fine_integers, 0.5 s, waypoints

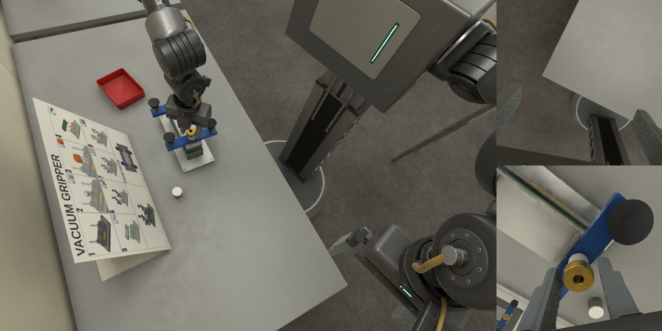R 476 -174 149, 0 0 -100, -56 83 0, 37. L 532 342 434, 0 0 -100, 0 -100 0, 110. Base. Camera 714 206 840, -38 -25 -89, -73 67 12
47581,-17426,14896,-9144,30038,27,3695,53242,34234,43386,31415,3,-13,11000,0,0,0

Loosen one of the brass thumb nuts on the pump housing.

47557,-17498,14894,-3458,31214,33,3695,53264,34244,43394,31409,2,6,11000,-4,0,-2
